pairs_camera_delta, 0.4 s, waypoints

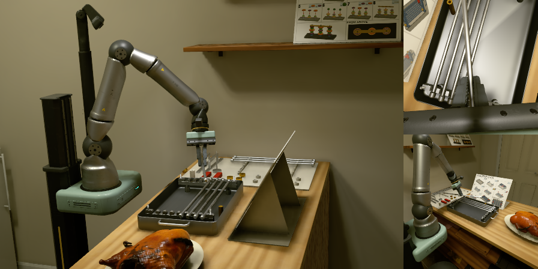R 2 110 1949, 6 98 -20, -100 5 -5, 9. Base. Camera 690, -4 -97 -23

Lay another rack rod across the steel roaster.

position x=-43 y=+52 z=-105 rotation rx=+0.4 ry=+19.7 rz=+4.4 grip=-9
